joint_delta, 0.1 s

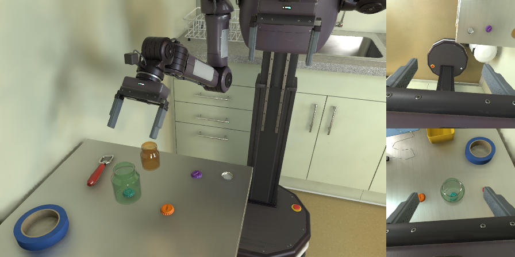R joints 5 -5 15 122 0 -81 -8, 554 -321 179, 69 -10 -72, -14 -99 0, 110. L joints 131 10 -104 91 -84 40 168, 443 -1 351, 0 0 -100, 0 -100 0, 110. Torso joints 796. Camera 1126 1 585, -81 -24 -54, -28 96 -1

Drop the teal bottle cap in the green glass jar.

R491498499514500505500500 L499499499498500500499500
